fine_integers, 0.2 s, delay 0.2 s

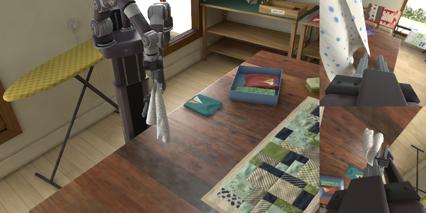R 493 -80 423, 1 0 -100, -43 -90 0, 4. L 453 -132 207, 67 -70 -25, -72 -69 0, 28. Base. Camera 1784 -618 1214, -76 32 -56, 44 89 -9
49302,-8032,42332,-30636,6870,-162,423,45329,-13227,20718,19916,-8515,15346,2810,0,0,0

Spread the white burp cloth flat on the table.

49301,-8015,42340,-30639,6870,-165,0,45327,-13227,20719,19919,-8517,15349,2810,-3,5,1
